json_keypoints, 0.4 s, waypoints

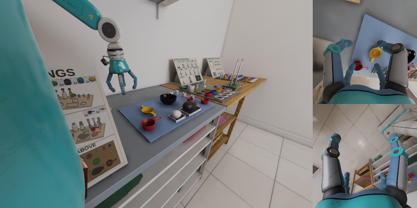R 410 -388 349, -1 0 -100, 1 100 0, 126, tips 0 -73 123, 72 0 123, 0 72 123, -72 0 123. L 320 518 157, 13 10 -99, 43 89 15, 75, tips 0 45 123, 45 0 124, 0 -44 123, -44 0 123. Base. Head 50 25. Camera 136 70 291, 58 69 -42, 76 -64 0
{"right": {"points": [411.0, -388.5, 469.3, 409.9, -461.3, 349.2, 410.7, -315.2, 349.5], "thumb": [0.0, -72.6, 123.2], "index": [72.4, 0.0, 123.3], "middle": [0.0, 72.4, 123.3], "ring": [-72.4, 0.0, 123.3]}, "left": {"points": [304.2, 505.9, 275.1, 340.3, 560.3, 163.7, 299.2, 475.3, 149.7], "thumb": [0.0, 44.7, 123.3], "index": [44.6, 0.0, 123.6], "middle": [0.0, -44.1, 123.1], "ring": [-44.2, 0.0, 123.0]}, "base": [0.0, 0.0, 0.000], "head": [0.870, 0.437]}

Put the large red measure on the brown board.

{"right": {"points": [411.0, -388.4, 469.8, 410.1, -461.2, 349.7, 410.9, -315.1, 349.9], "thumb": [0.0, -72.5, 123.2], "middle": [0.0, 72.3, 123.3], "ring": [-72.3, 0.0, 123.3]}, "left": {"points": [323.6, 439.7, 231.5, 357.4, 472.0, 111.1, 304.2, 392.8, 112.7], "thumb": [0.0, 44.8, 123.3], "index": [45.6, 0.0, 123.2], "ring": [-44.5, 0.0, 122.7]}}
